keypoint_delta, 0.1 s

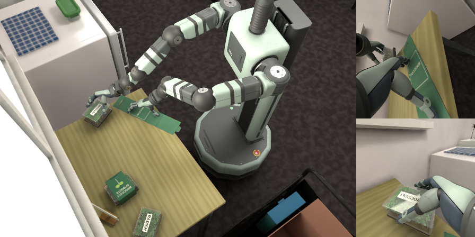R -385 1216 785, -38 63 -68, -87 1 50, 81, tips 12 -12 103, 17 82 106, 3 82 106, -10 83 102. L -166 1300 810, -9 94 -33, 97 1 -26, 81, tips 13 31 89, 16 -109 90, 3 -111 91, -11 -111 88. Base. Camera 1297, 0 86 52, 100 0 0

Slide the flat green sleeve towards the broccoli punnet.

R499500501488501506513500492t499513503i500494501m500494500r501498500 L509488497497501500497498500t504499500i506501501m500500500r500500500 B500500500
